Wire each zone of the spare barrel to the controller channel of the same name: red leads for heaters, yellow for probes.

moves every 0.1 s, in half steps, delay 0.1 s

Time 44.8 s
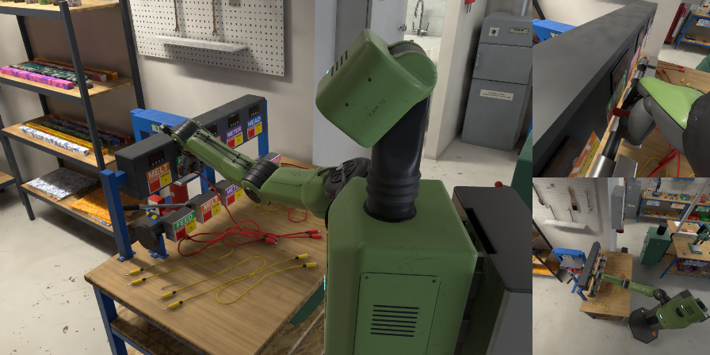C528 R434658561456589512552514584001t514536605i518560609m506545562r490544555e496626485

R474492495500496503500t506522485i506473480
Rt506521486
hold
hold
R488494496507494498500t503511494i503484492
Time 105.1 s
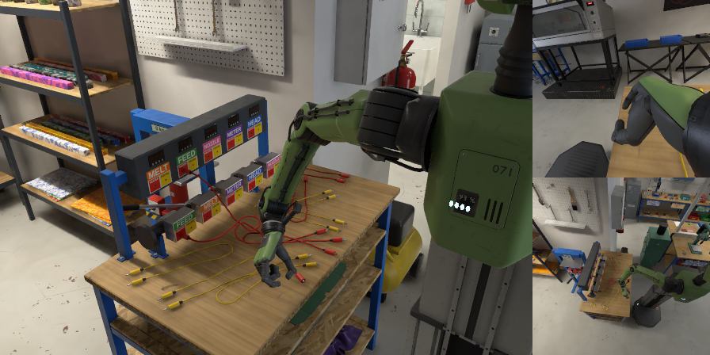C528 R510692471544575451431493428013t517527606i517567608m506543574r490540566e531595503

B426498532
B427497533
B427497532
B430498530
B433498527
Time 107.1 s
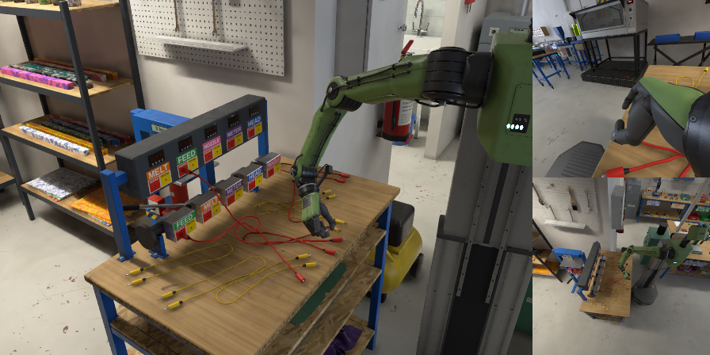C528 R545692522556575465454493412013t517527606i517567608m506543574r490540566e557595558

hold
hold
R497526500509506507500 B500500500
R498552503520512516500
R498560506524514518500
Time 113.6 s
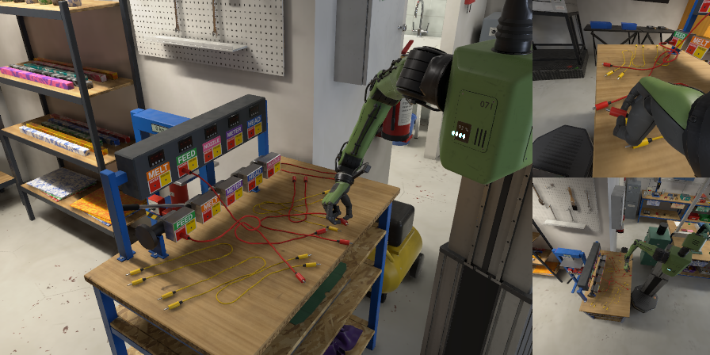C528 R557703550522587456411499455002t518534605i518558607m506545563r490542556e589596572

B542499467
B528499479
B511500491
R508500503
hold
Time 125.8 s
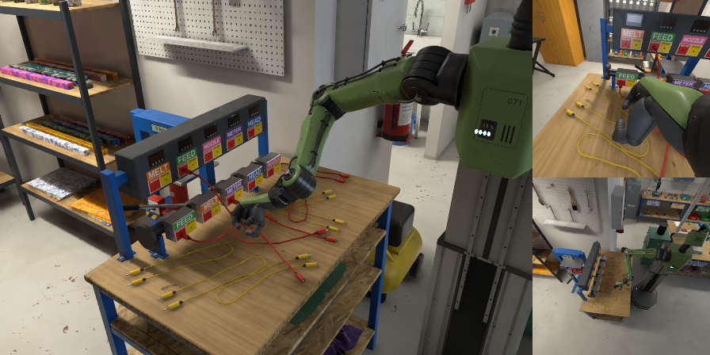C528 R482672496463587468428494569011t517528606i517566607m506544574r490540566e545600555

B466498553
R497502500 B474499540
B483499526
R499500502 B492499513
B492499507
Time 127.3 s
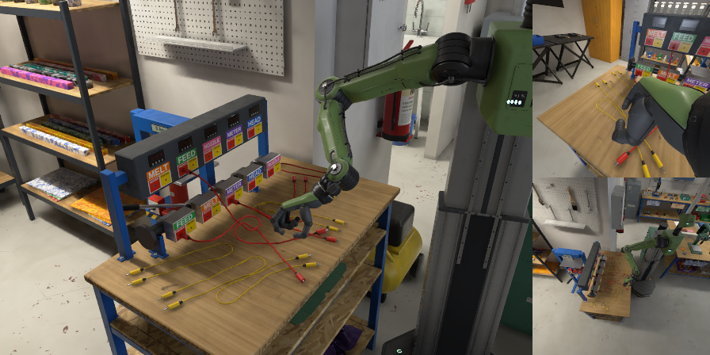C528 R513672492477587457408494538011t517528606i517566607m506544574r490540566e550599567

R498502496 B487499508
hold
hold
hold
hold
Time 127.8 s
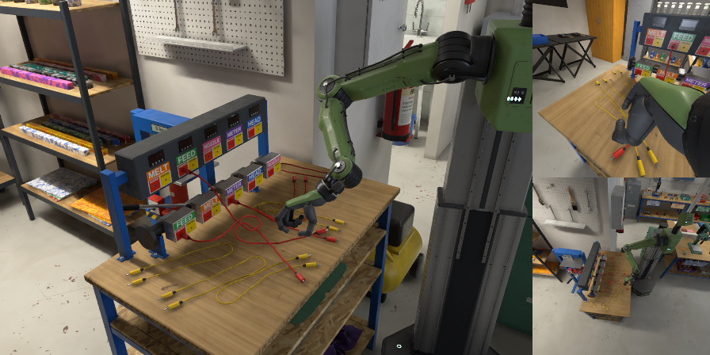C528 R515672493478587457407494536011t517528606i517566607m506544574r490540566e551599571

hold
hold
hold
hold
R500500500
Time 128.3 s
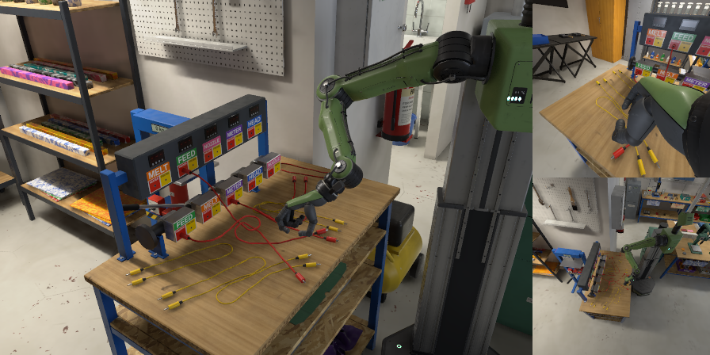C528 R515672493478587457407494536011t517528606i517566607m506544574r490540566e551599571

hold
R502502501 B500500500
R501514498e500516500
R500530497e500532500
R500546500e503546500
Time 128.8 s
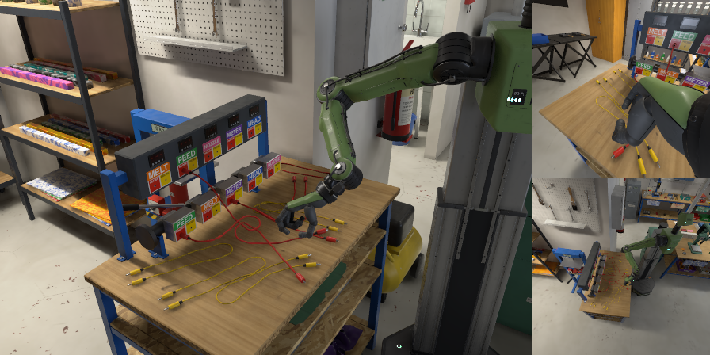C528 R516673493478587457407494536011t517528606i517566607m506544574r490540566e551600571

R500552500e506554502
R500552500e504554501
R501544498e500544500
R503530500e494528498
hold
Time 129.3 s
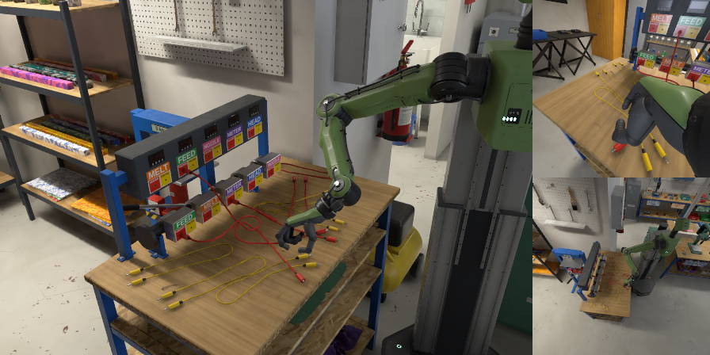C528 R515686493478587457407495536011t517528606i517566607m506544574r490540566e552613571

R500502500
hold
hold
hold
R505512487502484497500t501499500
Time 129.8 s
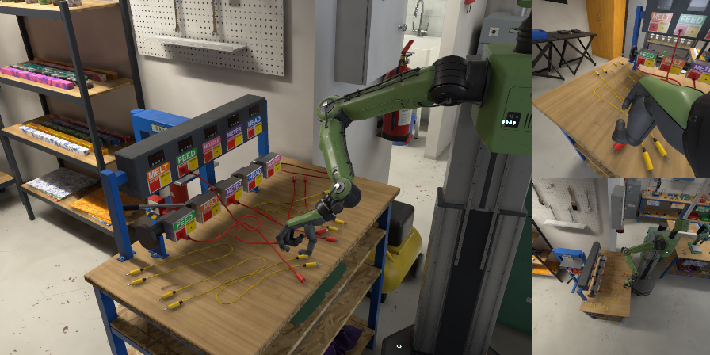C528 R516688493478587457407494536011t517528606i517566607m506544574r490540566e551615571

R511524470502466494500
R505528461499454492500
R499524459493450492500
R492518461491450493500
R489510469488452493500
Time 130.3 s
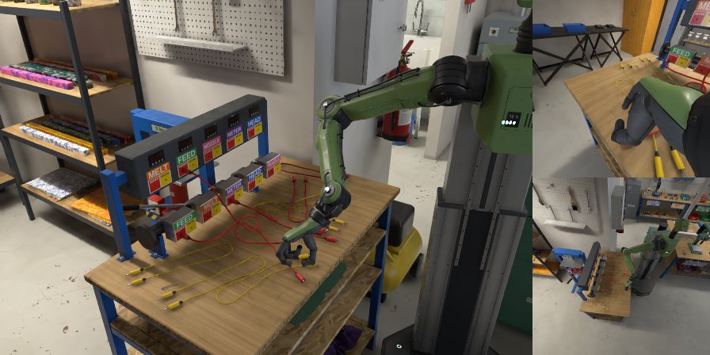C528 R517693485499587451400500502012t518527606i517566607m506544574r490540566e551615571

R490506477488454493500
R492500484488456493500
R495494491486458492500
R496490499486458492500
R501486508487456490500
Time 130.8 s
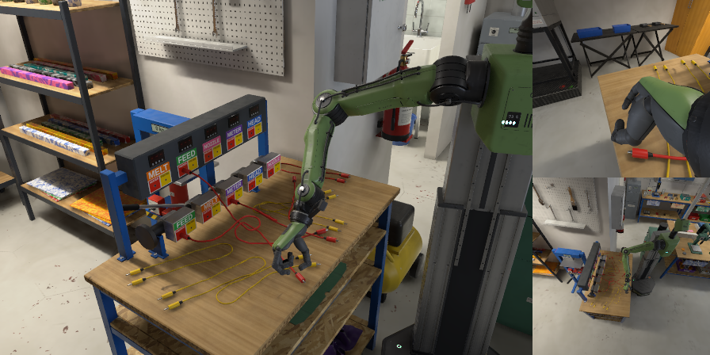C528 R516694480523581446406504466012t518527606i517566607m506544574r490540566e548610569

R504482518489456491500
R508478529489458491500
R513474538489458491500
R519474550490456490500
R522474560490456490500
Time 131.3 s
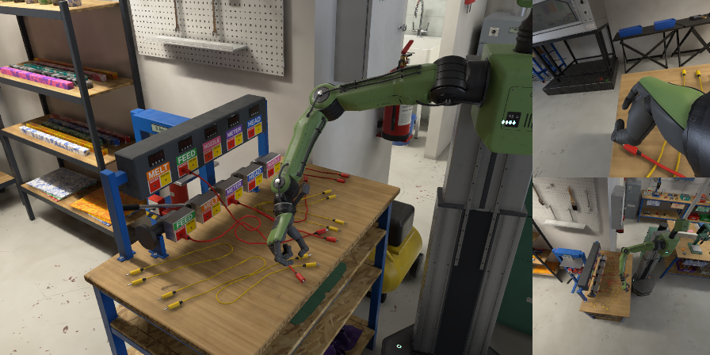C528 R518688488551572454429505429012t518527606i517566607m506544574r490540566e545604567

R528476578490454490500
R535482591492454491500
R546498600494460495500
R554514600494468501500
R559532597498478506500
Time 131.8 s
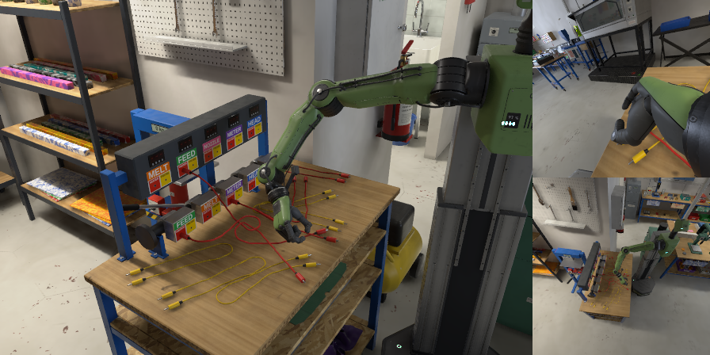C528 R528685511569566472461502408012t518527606i517566607m506544574r490540566e545601568

R561548591499484512500
R563560582502490517500
R565564573505494519500
R559560564506498518500
R549550551508500516500
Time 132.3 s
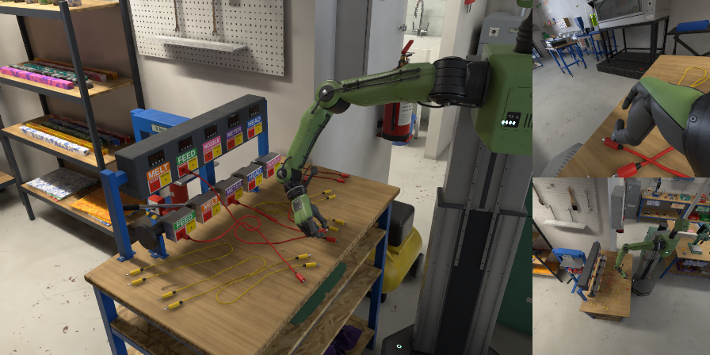C528 R542698532564574480471499404012t518527606i517566607m506544574r490540566e551604579

R529530528
R511510509502500504500
hold
hold
R498500499
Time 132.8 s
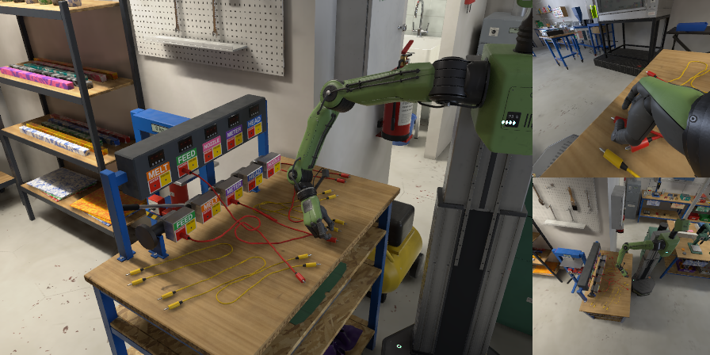C528 R548705539558580482471499404012t518527606i517566607m506544574r490540566e556605584

hold
R500508500502502501500
R503520500503508505500
R503530500504512508500
R504530501504514511500
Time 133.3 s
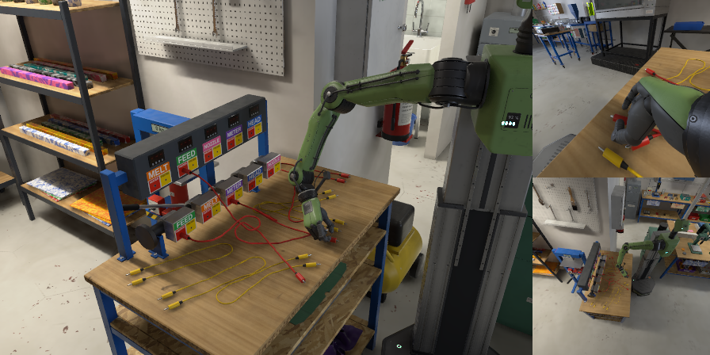C528 R548708539555581481467500406012t518527606i517566607m506544574r490540566e556606584

R503522502504510508500
R502510501
R498504499500502500500
hold
hold
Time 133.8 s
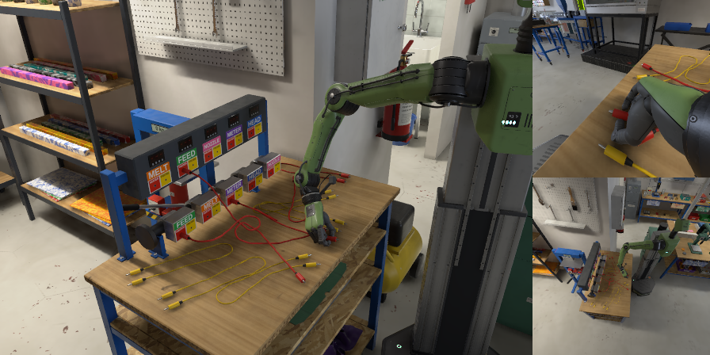C528 R548712539550584479461500408012t518527606i517566607m506544574r490540566e560609587

R502500501
hold
hold
Rt500505500i500496500
hold
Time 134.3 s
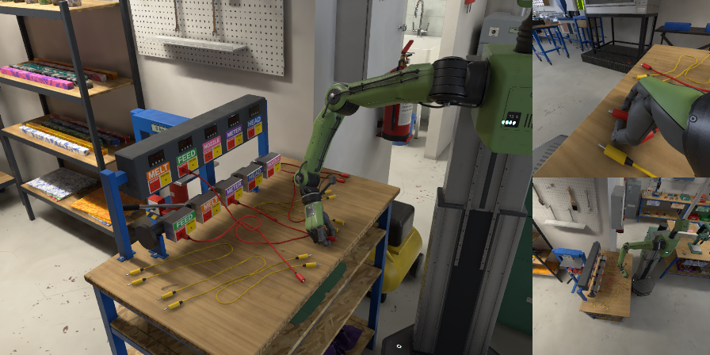C528 R548712539550584479461500408012t518527606i517566607m506544574r490540566e560609587

Ri501496500
Rt500500501i501495500
Rt500497500
Ri500496500
Ri500495501
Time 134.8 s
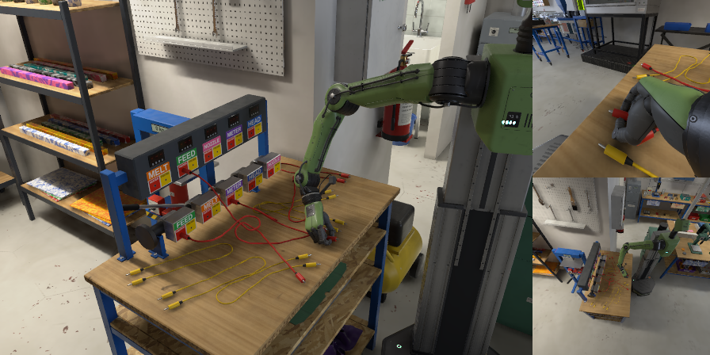C528 R548712539550584479461500408006t518530607i519560608m506544574r490540566e560609587

Rt500501500i499500500
Rt501507498i501495497m500500499r500500499
Rt501515495i502489493m500500497r500500497
Rt502518491i504485490
Rt501517492i503485491m500500497r500500497
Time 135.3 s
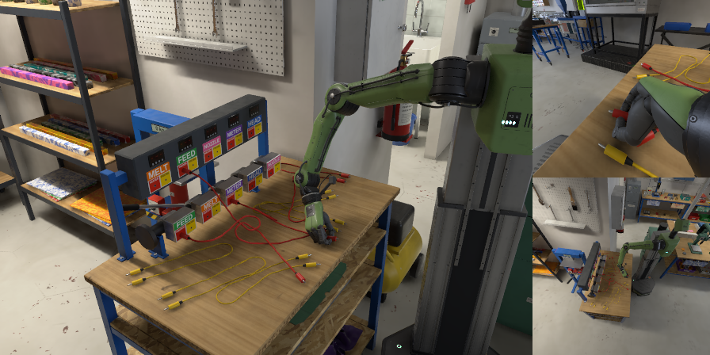C528 R548712539550584479461500408003t518532606i519557607m506544572r490540564e560609587

R501492498500496497500i503485491m500500497r500500497
R501474498496490492500i503484491m500500497
R498462499494484488500t502517491m500500497r500500497
R498460499495484486500m500500497r500501497
R500468500497488488500
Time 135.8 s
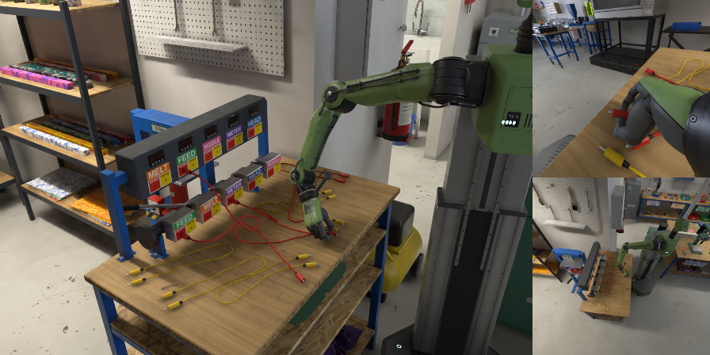C528 R548706539557580481469500405002t517533606i519557608m507544568r490540560e557606585

R502482501498494493500m500500497r500501498
hold
Rm500501497r500501498
R501500498
R493490487498500496500t503519488i504480487r500501499
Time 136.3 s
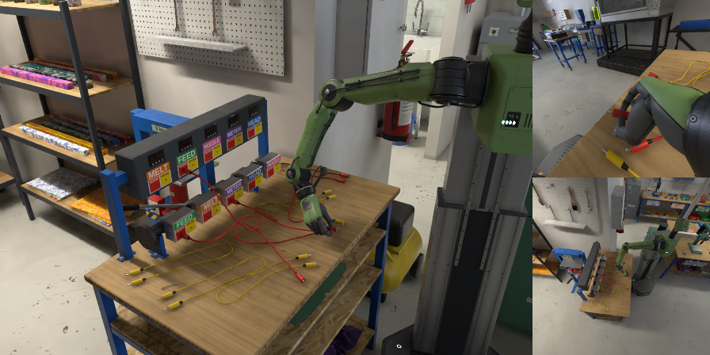C528 R549703539561578483472500404002t517533606i519557608m507544564r490542557e555604583

R477470462494500488500t503520488i504480486r500501499
R464452436492500481500
R458442421492502478500
R460444421493504479500
R467452426495504484500
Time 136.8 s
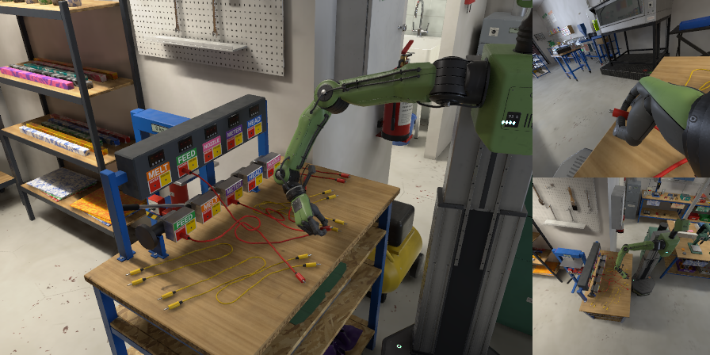C528 R541692525570568478471499404002t518534606i518557608m507545563r490543555e550603577

R479466446499504489500
R490484474
R498496493
hold
hold
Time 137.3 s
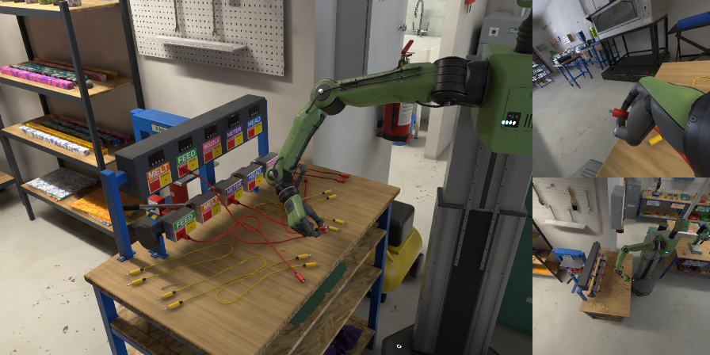C528 R538686516574563476469500405002t518534606i518557608m507545563r490543555e547602572

B503500498
B514500489
B530499477
R498502496 B544499467
B553498463
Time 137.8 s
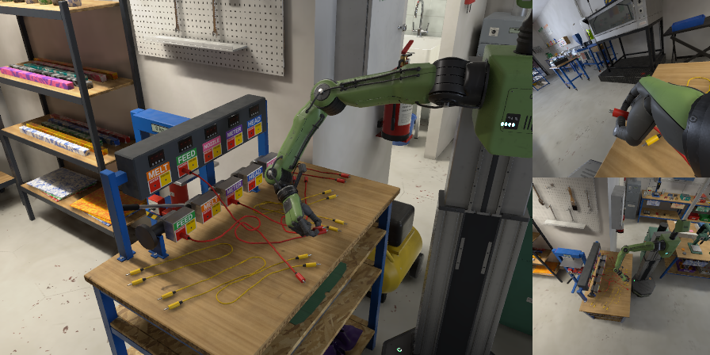C528 R535686515573563472464499407002t518534606i518557608m507545563r490543555e546602570

B554498461
B550498463
B539499472
B524500483
R503498502 B509500492
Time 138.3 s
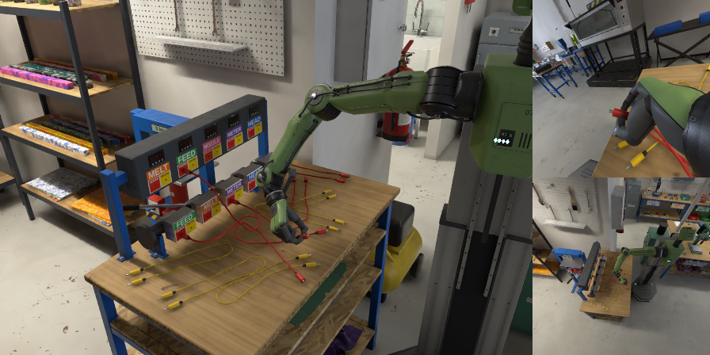C528 R523686507569563464453500412002t518534606i518557608m507545563r490543555e542602562

B503500490
B505500479
R500500503 B511500464
B516499453
R497502498 B520499444
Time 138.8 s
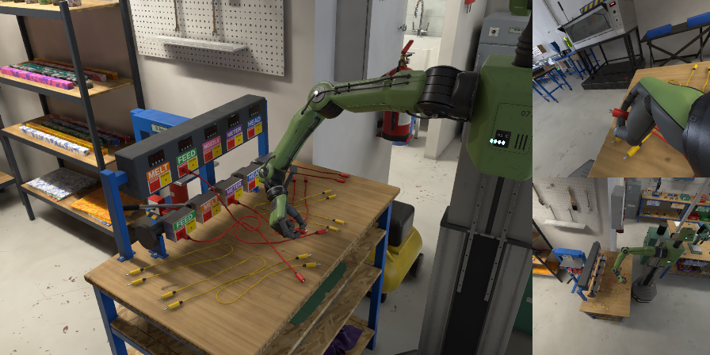C528 R523686513566563459448500415002t518534606i518557608m507545563r490543555e544602564

R500502500 B523499436
Rt501520488 B525498429
B526498423
R500500503 B527498423
B527498423
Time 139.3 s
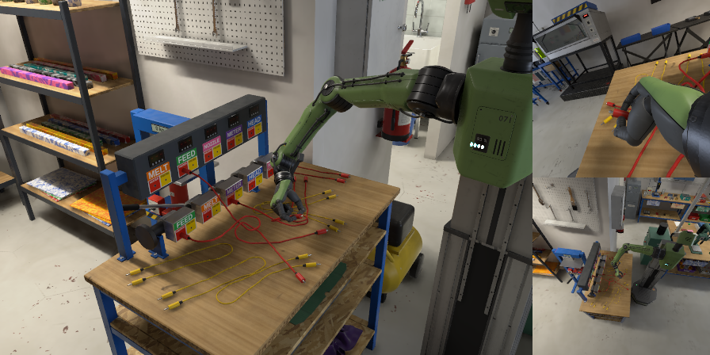C528 R521686534555563445429500430002t517534606i518557608m507545563r490543555e555602579

B527498424
B525498427
R500500500 B523498433
B521499441
B518499451
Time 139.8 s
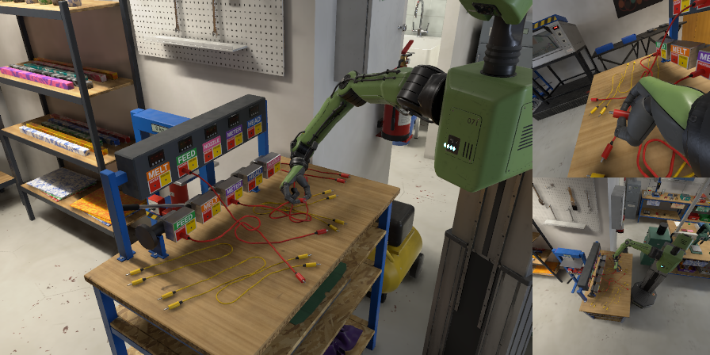C528 R527686559536563431411500454002t516534606i518557608m507545563r490543555e571602592

B514499460
R500500497 B509499471
B504499485
R500500497
R498500499
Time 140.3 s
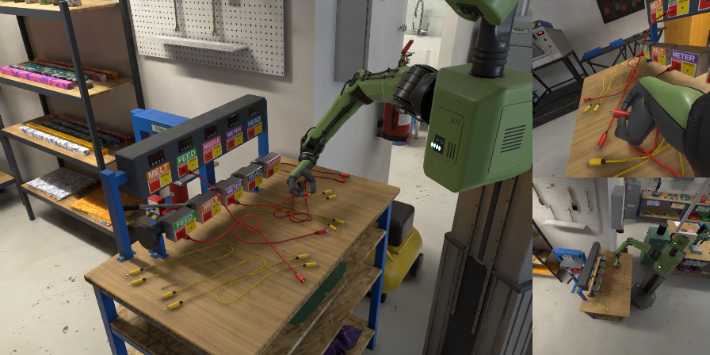C528 R530686567528563428407500463002t515534606i518557608m507545563r490543555e579602596

hold
hold
R500500500 B500500500
hold
hold
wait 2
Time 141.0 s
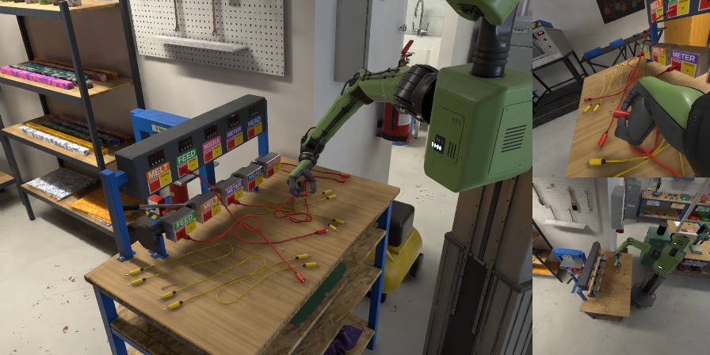C528 R530686567528563428407500463002t515534606i518557608m507545563r490543555e579602596

R468488485498504496500
R435478472497510495500
R409476457499518494500
R403484449505526494500
R403494445508532496500
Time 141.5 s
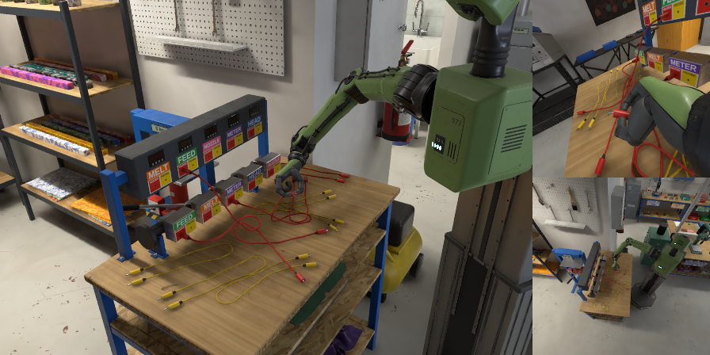C528 R516682560524561425404503472002t515534606i518557608m507545563r490543555e575601595

R414504448511536499500
R426510455514538501500
R436510462516538502500
R448510469518538504500t504520487
R457508477519540502500
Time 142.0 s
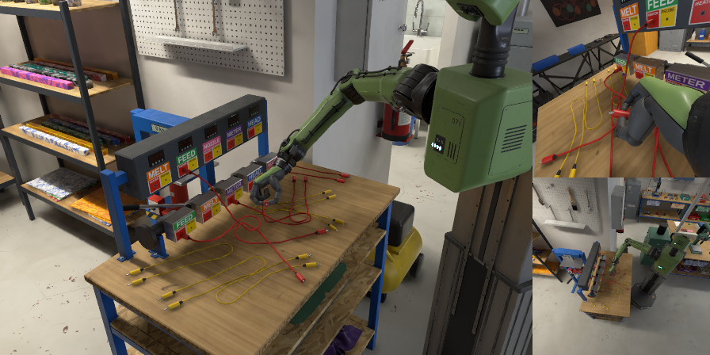C528 R496683549503569427400506501002t516534606i518557608m507545563r490543555e571601594

R465504486519540502500
R472500493519540502500
R477498500518542504500
R484494508519542502500
R489488517519544502500
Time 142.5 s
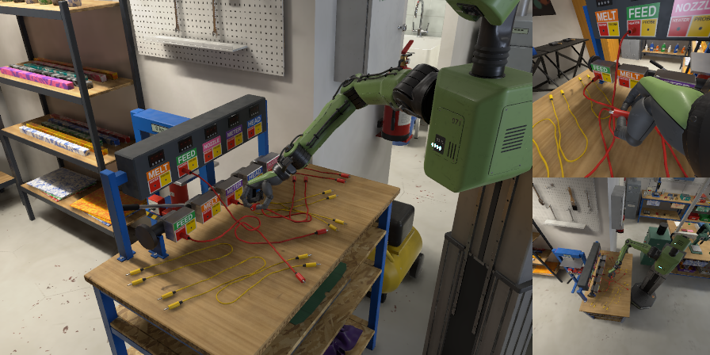C528 R486684546476580445409500541002t516534606i518558608m507545563r490543555e573605594

R492484524519546502500
R494480533518550504500
R495476542516552502500
R495472552515554504500
R494472559515554504500
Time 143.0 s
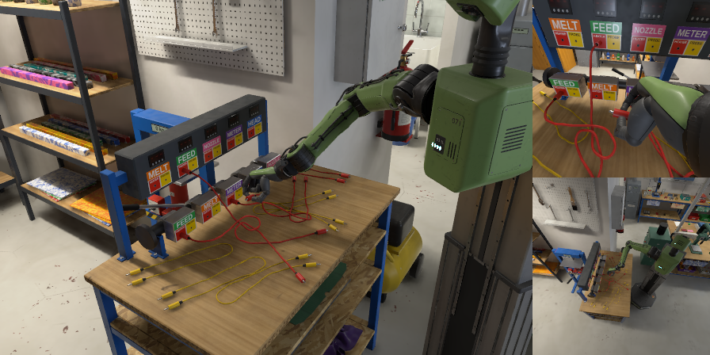C528 R483679556456585473435490575002t516534606i518558608m507545563r490543555e575611592

R492470565512554504500
R491470569509556505500
R491470574508556506500
R488470577506556505500
R487468579506556505500
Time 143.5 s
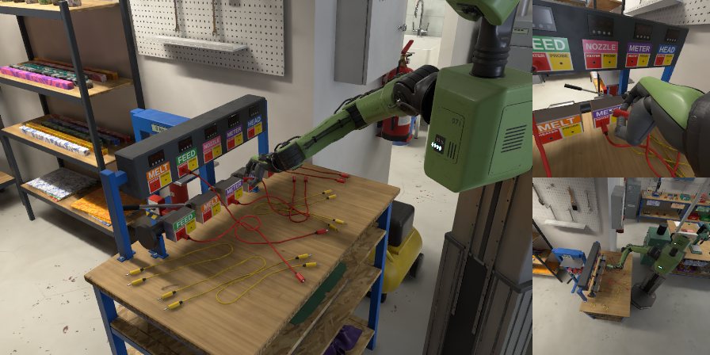C528 R481672575446584506479480596002t517534606i518558608m507545563r490543555e573621587

R489468575505556504500
R491468574502556501500
R491470569499556502500
R492470565496556499500
R497472559492556497500
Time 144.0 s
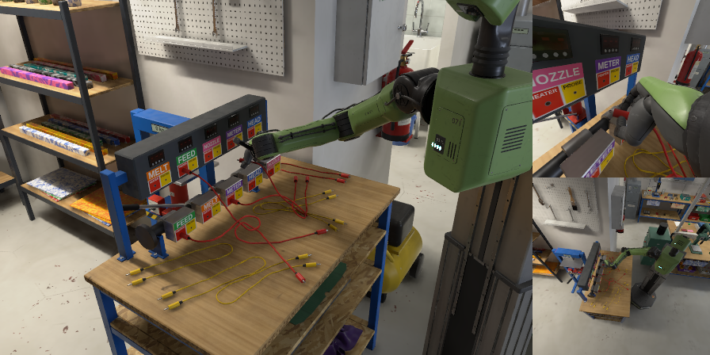C528 R478664595455583532529480593002t517534606i518558608m507545563r490543555e563627579

R500472548488554493500
R500474538485550493500
R484480536483534499500
R470490535485516503500
R477496523490504503500
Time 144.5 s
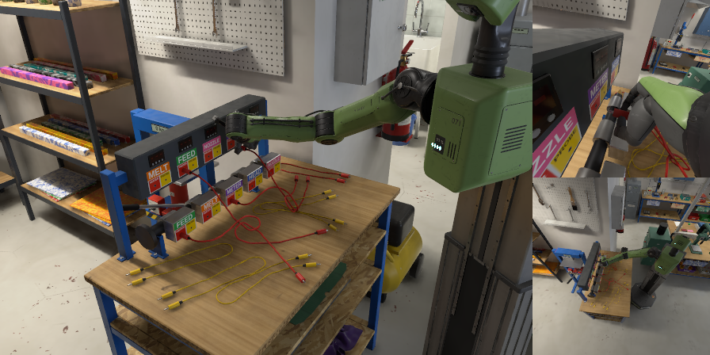C528 R475659607473590535564490576002t517534606i518558608m507545563r490543555e547626570

hold
hold
R501498498502500501500
hold
hold
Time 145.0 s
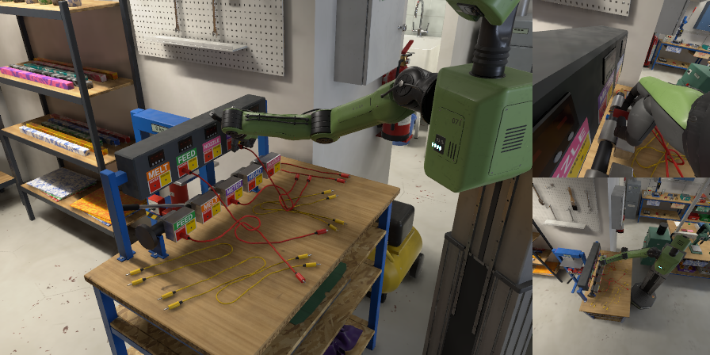C528 R473659608472590533564492576002t517534606i518558608m507545563r490543555e544624568

R493500505496500499500
R488500509492500497500
R489498507493500499500
R491498505
R491498505498500503500
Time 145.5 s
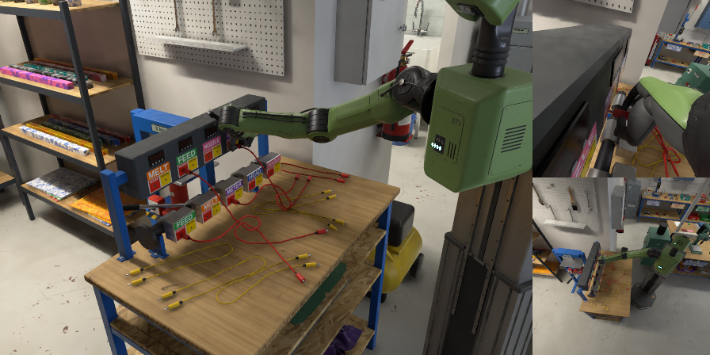C528 R471659610473592529565495576002t517534606i518558608m507545563r490543555e542622567

R491500505498500503500
R489500504496500502500
R489500504496500502500
R489500504
hold
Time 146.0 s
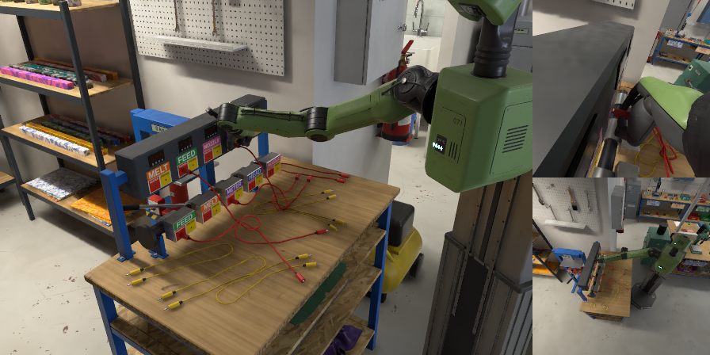C528 R470658611471592527565498576001t516534606i518558608m507545563r490543555e540621566

hold
hold
R489502504499498502500
R485504506498498503500
R481504508496498502500
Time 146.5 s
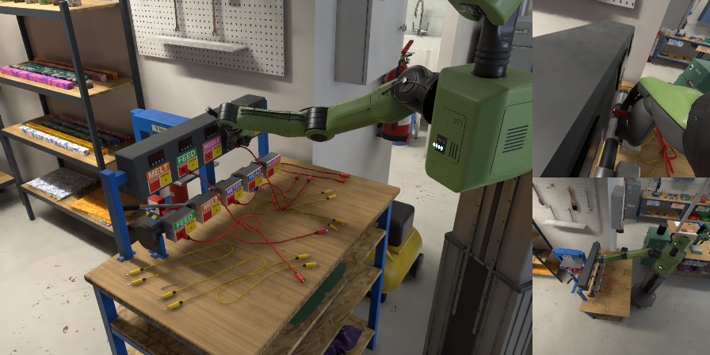C528 R470658611471592526565499576001t515535606i518558608m507545563r490543555e539621566

R480504510496498502500
R481502508496498502500
R480502510498498503500
R480504510498498503500
hold
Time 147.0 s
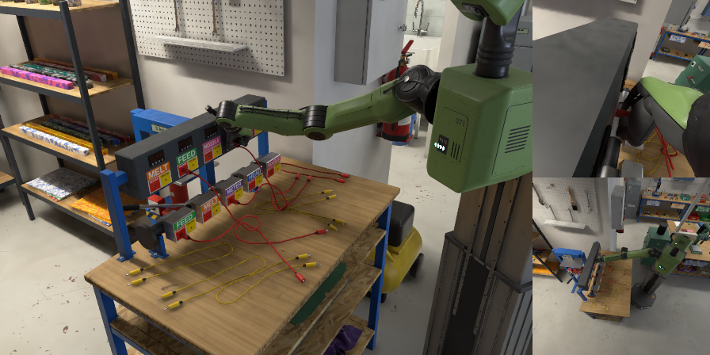C528 R468659611469592524565503576001t513535605i518559608m507545563r490543555e537619564

hold
hold
R492502504501498498500t504509495i503488494
R499500502504498495500t501500500i500499500
R499500502t499498500i499501500
R499496502502498497500t499497500i498501500
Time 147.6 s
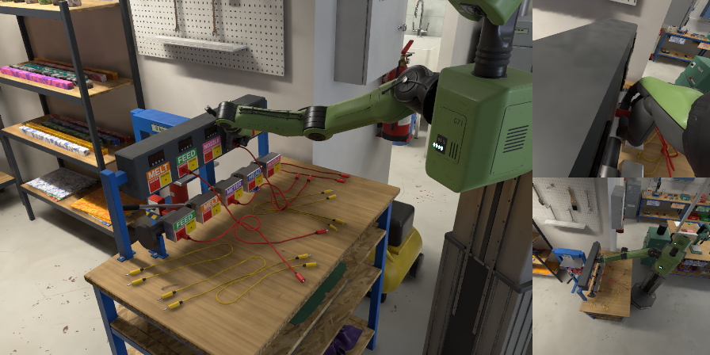C528 R468659611469592525565501576002t513535605i519561609m507545563r490543555e538620565

R509478492504500495500t500496500i499502499
R521460483508500493500t501494501i499504499m500499503r500499503
R535458471518496494500t503496501i499505499m500499507r500498506
R541470464525488494500t503497501i499503500m500498507r500497507
R524494450524470498500t503499501i500501500m500500506r500498506
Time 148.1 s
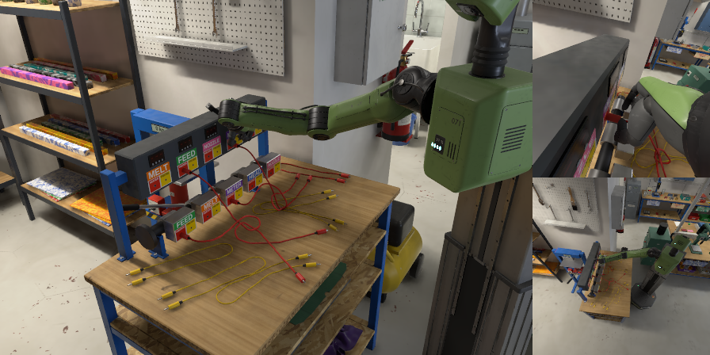C528 R472652608472591531564493577010t514529606i517566608m507544566r490542558e542621568

R502514438519454502500m500500505r500499505
R493528428512448504500i500499500r500500503
R493534424509446505500t501500500
R498538422506444502500
R501540424504444501500m500500501
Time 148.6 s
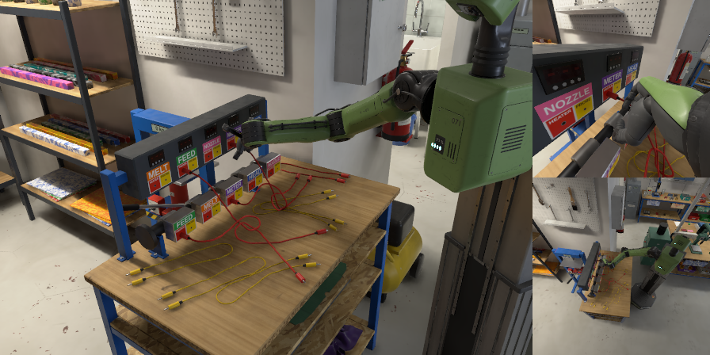C528 R474656590455584530526480594011t517528606i517566608m507543574r490540566e556627576

R505544425500444500500
R509546423497444500500
R512546423496444499500
R515546425494442498500
R519548426492442497500
